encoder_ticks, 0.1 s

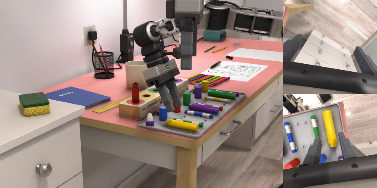R joints 99 2 -102 61 -54 90 -104, 438 45 822, -37 13 -92, 33 94 0, 37. L joints -15 130 35 98 131 -97 28, 376 322 1022, 0 0 -100, 0 100 0, 110. Torso joints 240. Base. Camera 306 1178 1212, 18 -94 -30, -98 -19 -1
3176,2071,887,2743,1438,3073,861,37,1878,3530,2441,3162,3534,948,2368,110,240,0,0,2048

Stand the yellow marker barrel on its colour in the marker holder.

3169,2067,891,2729,1445,3083,854,37,1878,3530,2441,3162,3534,948,2368,110,240,0,0,2048
